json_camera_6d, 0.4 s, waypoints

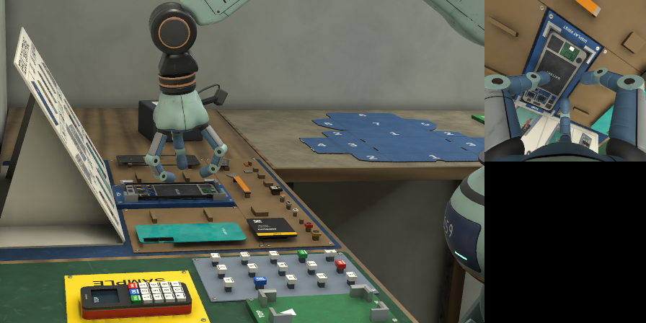R -96 22 1370, 6 93 37, 23 34 -91, 51, tips 0 -34 137, 29 16 135, -29 16 136. Base. Camera 435, 6 -96 -26
{"arm": {"position": [-0.096, 0.022, 1.370], "rotation": [0.971, -0.138, 0.194, 0.231, 0.344, -0.910], "gripper": 0.051, "thumb": [0.000, -0.034, 0.137], "index": [0.029, 0.016, 0.135], "middle": [-0.029, 0.016, 0.136]}, "base": [0.000, 0.000, 0.000]}

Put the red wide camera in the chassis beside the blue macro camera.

{"arm": {"position": [-0.009, 0.041, 1.322], "rotation": [0.975, -0.085, 0.207, 0.223, 0.309, -0.925], "gripper": 0.024, "thumb": [0.000, -0.026, 0.132], "index": [0.013, 0.007, 0.132], "middle": [-0.013, 0.007, 0.132]}, "base": [0.000, 0.000, 0.000]}
